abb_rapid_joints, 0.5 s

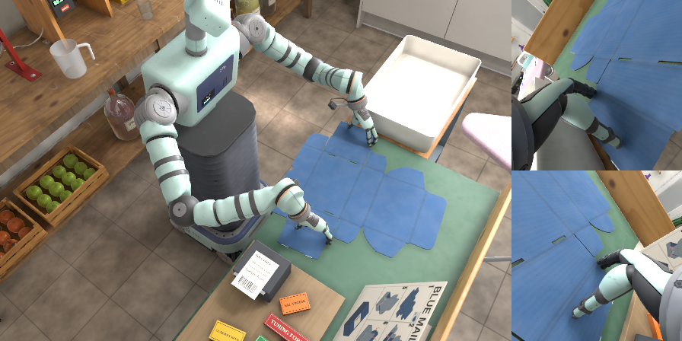R joints 63 48 -39 89 77 -90 58, 624 -200 17, -9 -3 -100, 98 20 -9, 81, tips 13 -10 103, 18 90 104, 3 89 105. L joints 45 34 -12 105 74 -116 58, 562 212 17, -9 2 -100, -97 22 9, 81, tips 13 10 103, 18 -89 104, 3 -90 105. Torso joints 190. Base. Camera 880 -728 1175, -38 44 -82, 81 58 -6
T_ROB_R: MoveAbsJ [62.6,47.6,-38.8,88.8,76.8,-90.4,58.2], vmax, fine, tool0;
T_ROB_R: g_MoveTo 80.6;
T_ROB_R: Set_thumb [12.7,-10.4,103.3];
T_ROB_R: Set_index [17.8,89.6,104.0];
T_ROB_R: Set_middle [3.4,89.4,105.3];
T_ROB_L: MoveAbsJ [44.6,34.1,-12.1,105.1,73.6,-116.3,58.4], vmax, fine, tool0;
T_ROB_L: g_MoveTo 80.6;
T_ROB_L: Set_thumb [12.7,10.4,103.3];
T_ROB_L: Set_index [17.8,-89.5,104.1];
T_ROB_L: Set_middle [3.3,-90.5,105.0];
Set_torso [189.7];
Set_base [0.0,0.0,0.0];

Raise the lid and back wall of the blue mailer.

T_ROB_R: MoveAbsJ [55.9,55.5,-37.8,105.5,79.3,-93.8,67.5], vmax, fine, tool0;
T_ROB_R: Set_thumb [12.6,-10.3,103.3];
T_ROB_R: Set_index [17.8,89.0,104.3];
T_ROB_R: Set_middle [3.4,88.3,105.7];
T_ROB_L: MoveAbsJ [43.3,34.4,-12.7,108.4,74.8,-118.2,61.3], vmax, fine, tool0;
T_ROB_L: Set_thumb [12.7,10.3,103.3];
T_ROB_L: Set_index [17.8,-89.0,104.3];
T_ROB_L: Set_middle [3.5,-89.5,105.3];
Set_base [-0.1,0.1,0.0];
